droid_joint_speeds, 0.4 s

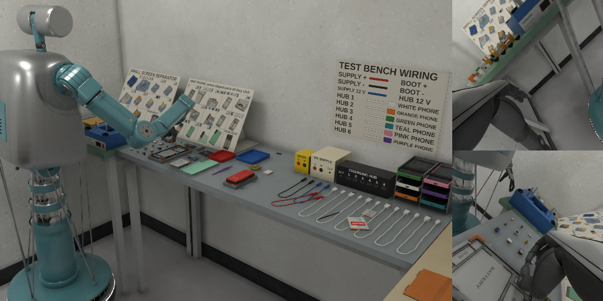R joints 39 29 -17 84 71 -97 -70, 483 -234 842, -1 0 -100, -1 100 0, 2, tips 18 33 107, 19 58 108, 7 44 65. L joints -66 -9 23 129 60 -29 -56, 80 305 720, 0 0 -100, -100 -1 0, 96, tips 15 12 123, 21 -106 124, 4 -106 125. Torso joints 296. Base. Camera -778 -1741 1543, 69 63 -36, 67 -74 -1

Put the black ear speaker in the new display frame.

[0.37, 0.01, -0.05, -0.82, -0.02, 0.02, -0.53, 1.00, 0.000, 0.000, 0.000, 0.000, 0.000, 0.000, 0.000, 0.000, 0.000, 0.00, 0.00, 0.00, 0.00, 0.00, 0.00, 0.00, 0.00, 0.000, 0.000, 0.000, 0.000, 0.000, 0.000, 0.000, 0.000, 0.000, 0.000, 0.000, 0.000, 0.000]
